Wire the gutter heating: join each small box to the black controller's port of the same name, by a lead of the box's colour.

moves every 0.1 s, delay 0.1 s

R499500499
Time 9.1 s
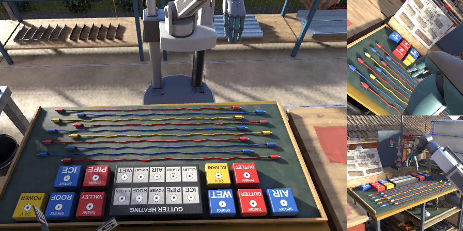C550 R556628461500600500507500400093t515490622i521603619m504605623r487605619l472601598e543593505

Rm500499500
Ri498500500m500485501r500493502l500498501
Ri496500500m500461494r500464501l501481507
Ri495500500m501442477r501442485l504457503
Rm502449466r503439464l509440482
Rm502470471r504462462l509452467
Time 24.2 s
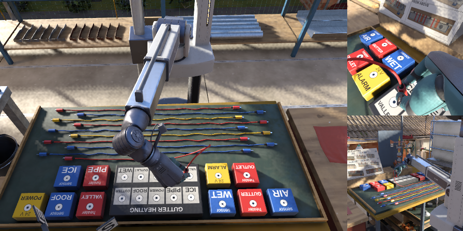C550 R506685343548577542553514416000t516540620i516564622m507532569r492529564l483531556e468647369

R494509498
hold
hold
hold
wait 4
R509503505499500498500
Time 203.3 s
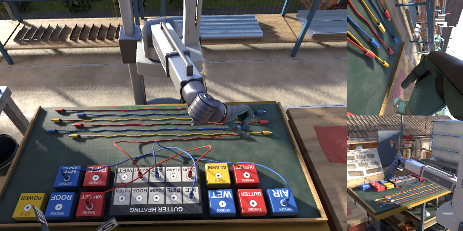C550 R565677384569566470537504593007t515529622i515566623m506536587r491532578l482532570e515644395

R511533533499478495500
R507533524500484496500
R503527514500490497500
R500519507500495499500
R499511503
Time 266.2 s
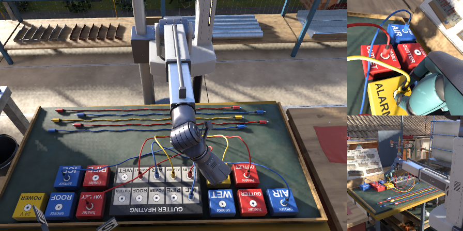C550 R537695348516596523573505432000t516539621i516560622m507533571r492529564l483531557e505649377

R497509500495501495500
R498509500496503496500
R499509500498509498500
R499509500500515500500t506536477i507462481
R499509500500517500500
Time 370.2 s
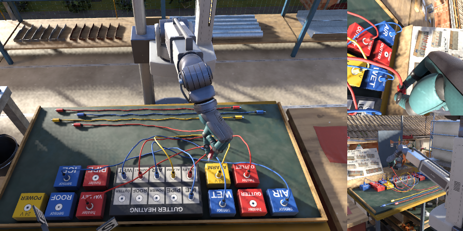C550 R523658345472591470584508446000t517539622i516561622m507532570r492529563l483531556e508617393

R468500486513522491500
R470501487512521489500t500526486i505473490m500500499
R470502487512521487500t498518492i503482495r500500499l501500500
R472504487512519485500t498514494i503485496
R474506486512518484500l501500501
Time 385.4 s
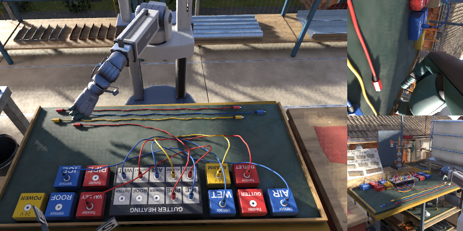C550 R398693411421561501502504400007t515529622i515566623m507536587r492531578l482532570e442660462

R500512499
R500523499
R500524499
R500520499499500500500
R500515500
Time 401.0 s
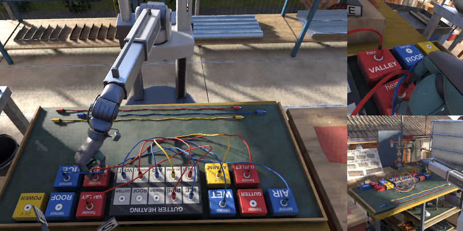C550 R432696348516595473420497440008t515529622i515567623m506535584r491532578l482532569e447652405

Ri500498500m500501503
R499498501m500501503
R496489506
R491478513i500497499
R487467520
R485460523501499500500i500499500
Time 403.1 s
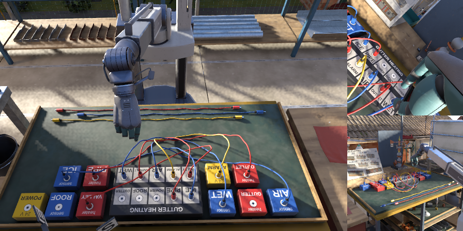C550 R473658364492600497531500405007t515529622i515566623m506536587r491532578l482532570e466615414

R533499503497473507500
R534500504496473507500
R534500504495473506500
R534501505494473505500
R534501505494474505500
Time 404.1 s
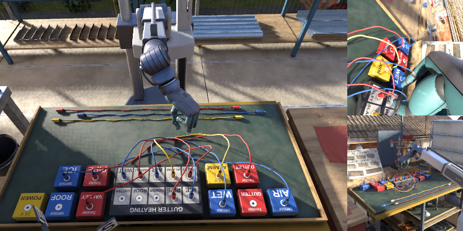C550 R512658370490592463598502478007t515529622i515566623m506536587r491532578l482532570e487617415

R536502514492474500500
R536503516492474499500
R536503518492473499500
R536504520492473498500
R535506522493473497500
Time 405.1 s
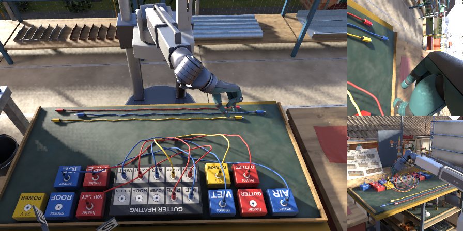C550 R553665394546575452570503571007t515529622i515566623m506536587r491532578l482532570e507631419

R524528535495473493500
R521535537497473493500
R517540537498474493500
R512540529498479494500
R507537521499485496500
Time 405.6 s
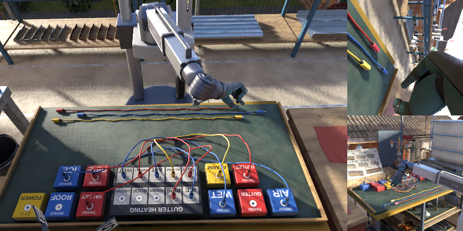C550 R566682415573564476528503596007t515529622i515566623m506536587r491532578l482532570e516651423

R503529513500491498500
R501520506500496499500
R499511502500498500500
hold
R499500499
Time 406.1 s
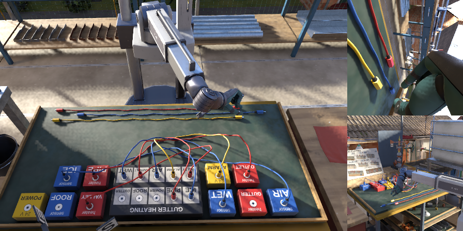C550 R568694420578561485516503599007t515529622i515566623m506536587r491532578l482532570e518659423

hold
hold
hold
R498499499
hold
R498499500
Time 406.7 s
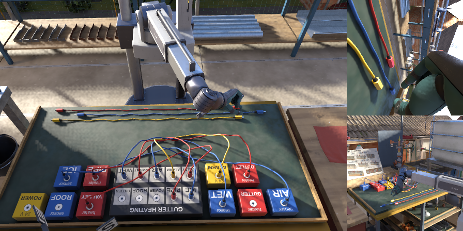C550 R568693420578561485516503599007t515529622i515566623m506536587r491532578l482532570e518659423

hold
hold
hold
R499512499500498499500
R500524499500496499500
R500525499
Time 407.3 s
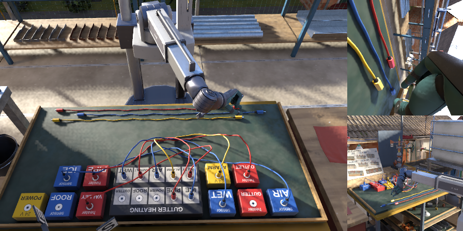C550 R568697420578561487514503599007t515529622i515566623m506536587r491532578l482532570e518664422

R499519500500498500500
R499513500
R499509499
R499507499
R499504500
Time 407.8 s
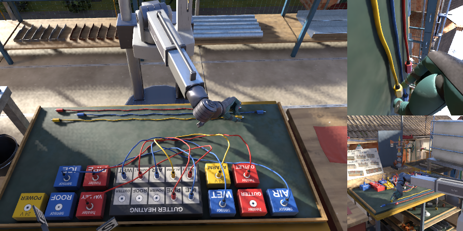C550 R568706420579561489512503599007t515529622i515566623m506536587r491532578l482532570e519670421

R499502500
R499502500
R499502499
Ri500501500
hold
Ri500501500
Rt500502500i500498500
Rt501505500i501496499
Rt500505500i500497499
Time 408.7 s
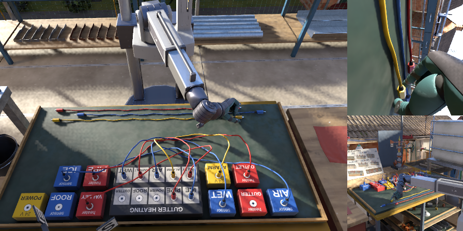C550 R568706420579560489512503599007t515529622i515565623m506536587r491532578l482532570e519671421

Rt500505500i500497500
Rt500505500i500499500
hold
Rt501504500i501497500
Rt501504500i501495499
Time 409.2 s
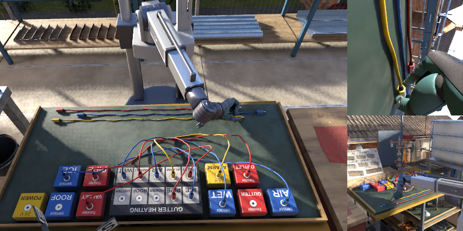C550 R568706420579560489512503599000t514536622i515565623m506536587r491532578l482532570e519671421

Rt501505500
Rt501500499i501496499
Rt502508497i501494499m500500499
Rt503521490i503479495m500498496r500499496l501499498
Rt505532482i506467487l501499496
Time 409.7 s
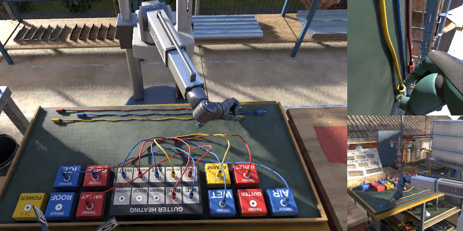C550 R568706421579560489512503599000t515539621i515565623m506536586r491532578l482532569e519671421

Rt505532481i507463484m500498496r500499496l502499496
Ri507463484m500498496r500499496l502499496
Rt504530483m500498496r500499496l501500496
Rm500498496r500499496l501499496
Ri507464484m501498496r500499496l501499496
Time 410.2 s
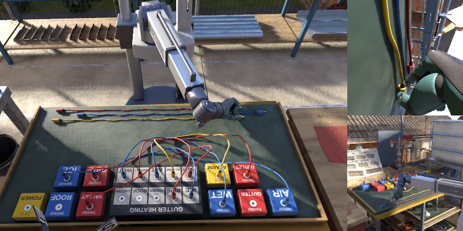C550 R568706421579560489512503599000t515541621i516563622m506535582r492530572l484531562e519671421

R499503498m501499496r500499496l501500496
hold
Rm500499496r500499496
Rm500499496r500500496l500500499
hold
Rm500499496r500500496l500500499
Rt504530483m500499496
hold
R499502498m500499496
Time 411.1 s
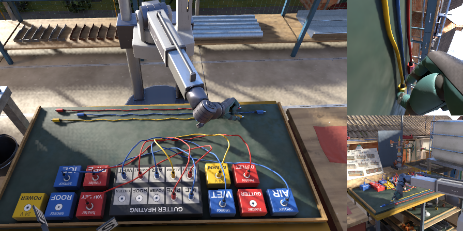C550 R568706421579560489512503599000t515541621i516563622m507534575r492529565l483531556e519671421

R499501498
R499500498m500499496
R499499498
R499498498i507463483
R499496499t503523488i505470489r500500498
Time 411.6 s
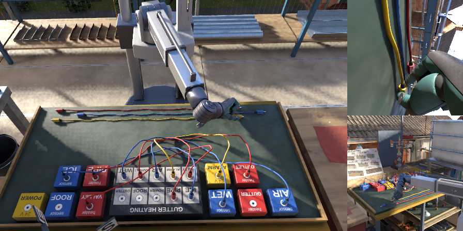C550 R568706420579561489512503599000t514541621i516563622m507533570r492528565l483531556e519670421

R498493500t502515494i503479494m500499499r500500497l500501500
R498491500t502512495i502483495m500500499
R497488499
R497487499t502517493i502486496r500500499
R498491500
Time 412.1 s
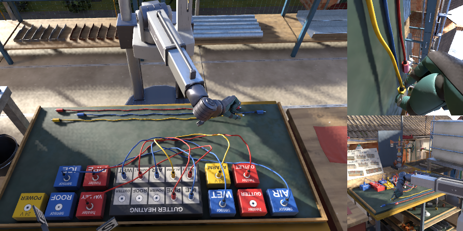C550 R567701420579561489512503599000t514537622i516560622m507532569r492528563l483531555e518666421

hold
hold
R499500499
R498498498
R494487496500502500500
R491475492501505501500
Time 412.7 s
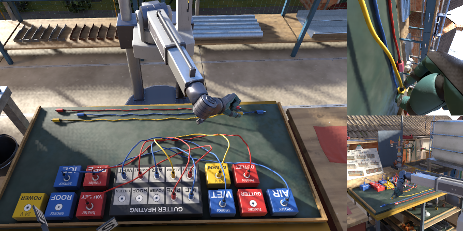C550 R567699420579561488512503599000t514537622i516560622m507532569r492528563l483531555e517663421

R491467483501511503500
R494464473501517505500t503518492i502487496l501500502
R494463466501522506500t503520492i502485496m500500501
R492464461502525506500t504523490i503481494
R489467460503527506500t504525488i504476492
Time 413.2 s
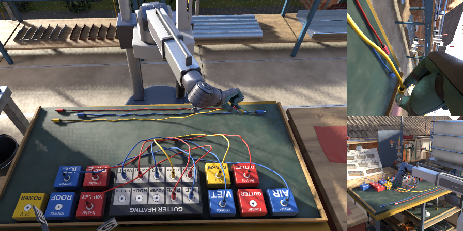C550 R563681406566568468540504592000t514539622i516562622m507532570r492528564l483531556e513644418

R486470461504527506500t504527485i505472489
R483474462504527506500t505530483i505468487
R480478464504528505500t506533481i504465484
R477481466505528505500
R475484469506527505500
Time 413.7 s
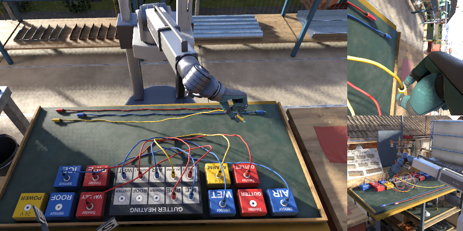C550 R554667385536578448579504561000t514540622i516561622m507532570r492528564l483531556e508628414

R473486471506527504500t507533480
R472488474506527503500
R470491476507527503500
R469493479508527502500
R470494482508527501500
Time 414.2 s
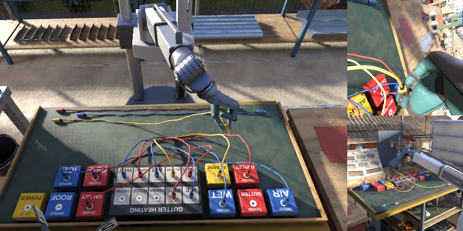C550 R538661370503586449599506515000t514540622i516562622m507532570r492528564l483531556e503620411

R470496484509527501500
R470497485509527500500
R470497487508526499500
R471498490508526498500
R472499492509526498500
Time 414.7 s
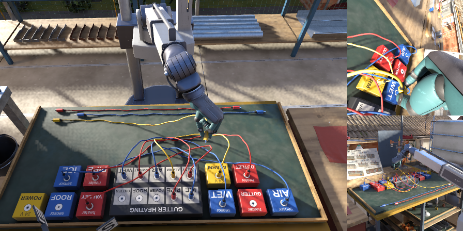C550 R521659362482593469594507466000t514540622i516562622m507532570r492528564l483531556e497615407

R473499492509526497500
R475499493508526495500
R476499494508526494500
R477500494508526494500t506526487i505473490m500500499l500499500
R479500493507526493500t505518492i503482494r499500498l500500499
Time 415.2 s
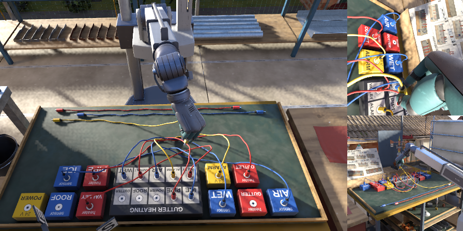C550 R507658359481598495567509426000t514540622i516562622m507532570r492528564l483531556e491613403

R480500493506526492500t504515494i502485496
R480500492505525491500l501500501
R481500491505525490500r500501500
R482500490504525489500
R482501489503525488500
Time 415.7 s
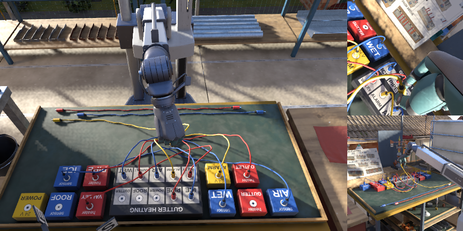C550 R498659356500599511526511404000t516538622i516562622m507532569r492529563l483531556e483613399

R481502487502525488500
R482503485501524487500
R481505482500524486500
R479507480499524485500t502518492i502484495
R478512478497522484500t502516493i502486496
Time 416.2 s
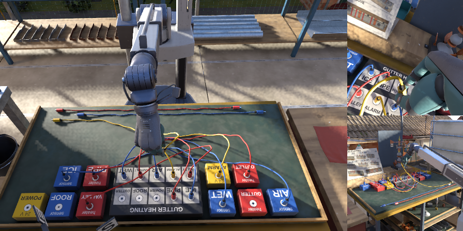C550 R489660347530595507483513402000t516538622i516562622m507532569r492529564l483531556e473617395

R477518476496521484500t502518492i503483495
R477528475494519483500t503521490i504479493
R477539475493516483500t503524488i504476491
R484543483495510488500t503527486i504472489
R492540492497505494500t504530483i502469486
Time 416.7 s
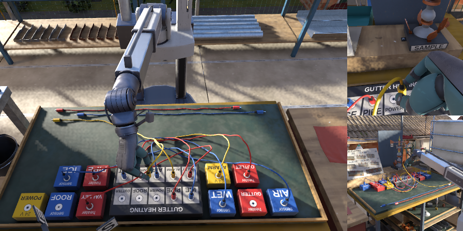C550 R478675333556581485454515412000t515539622i521561622m507532569r492529564l483531556e460638391

R498532498t508533481i501466484
R500522500t510530483i503469487
R500511500t510529484i504471488
Rt506524489i503478492r500500498
Rt504518493i501483495
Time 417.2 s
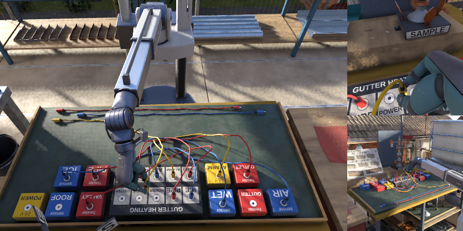C550 R477687332559579482453515413000t513540622i517562622m507532569r492529564l483531556e459648391

hold
Rr499500499
Rt506519492
R500500500
hold
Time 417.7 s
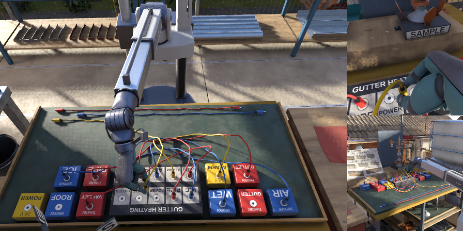C550 R477687332558579482453515413000t513539622i516562622m507532569r492529564l483531556e459648391

R500500500
hold
hold
R509502496500500499500
R517505492
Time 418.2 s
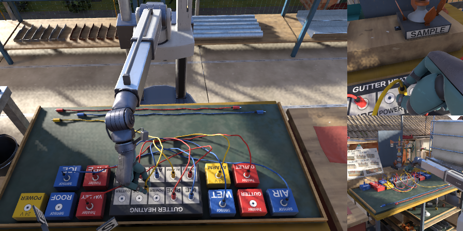C550 R479688331559579482453515413000t513539622i516562622m507532569r492529564l483531556e461648391

R518507492500500499500
R513507494500500498500
R507507496
R502506499
R499504500
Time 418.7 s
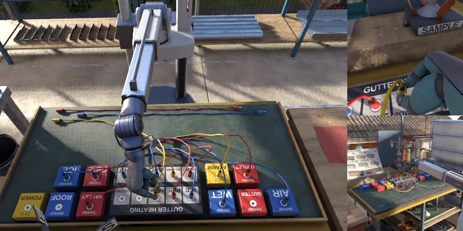C550 R485692329560578482453516413000t513539622i516562622m507532569r492529564l483531556e465652388

R499503500
R499503500
R500503500
R500502500
hold
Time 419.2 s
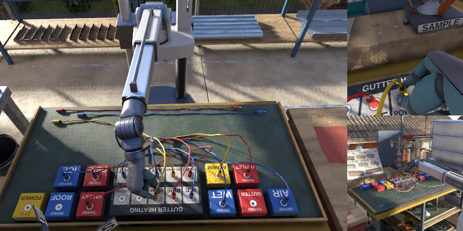C550 R485693329560578482453516413000t513539622i516562622m507532569r492529564l483531556e465653388

hold
hold
R499503500500500499500t504518493i503484496l500500501
R498504500500500498500t503516494i502487497
R499504500501501499500
R500504499501502501500t503518493i501487496
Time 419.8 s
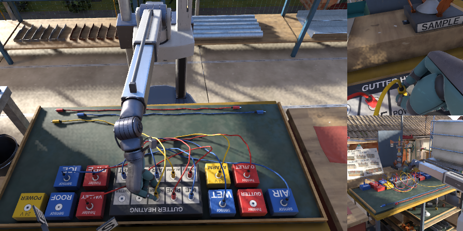C550 R484694329561577482453517414000t514538623i516561622m507532569r492529564l482531556e465654388

R501503499502503505500i502486496
R502503500504505508500t503519493i502485496l501500501
R502503499505507509500t503520492i503483495
R501502499505507510500
R502502499506507509500
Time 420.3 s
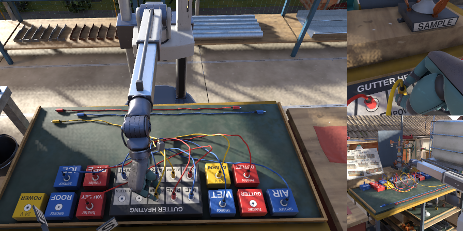C550 R485694329549585481443515420000t515539623i517561622m507532569r492529564l483531556e473650387

R501502499506506508500
R500502499504504505500i501484495
hold
R499503500500500501500
hold
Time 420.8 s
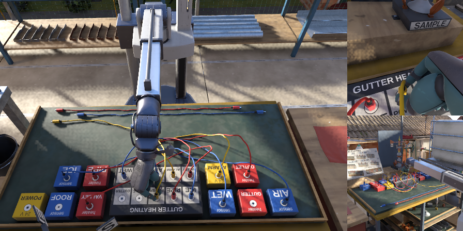C550 R485694329541590483437514424000t515539623i516562622m507532570r492529564l483531556e478648385

Rt502519492
Rt502522490i503480494m500500501
R498504500499500497500t505533482i506468487m500500502r500501500l501500502
R497505501498500495500t506539476i508461481
R498506501497500498500t507540475m500500501r500500499l501500501
R499508501496500501500t506540475m500500499
